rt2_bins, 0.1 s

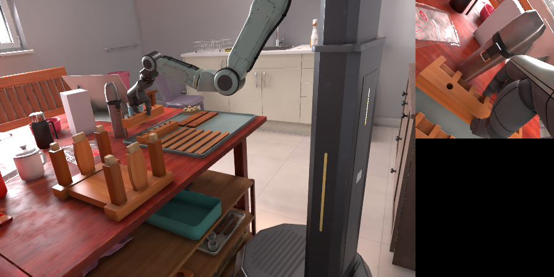R 718 176 124, 4 -17 -98, 97 25 0, 28, tips 20 23 148, 20 86 150, 8 54 76, -13 51 67. Base. Camera -407 902 469, 65 -66 -36, -73 -68 -9

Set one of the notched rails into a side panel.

0 122 133 129 129 128 142 227 128 128 128 128 128 128 128 128 128 128 128 128 128 128 128
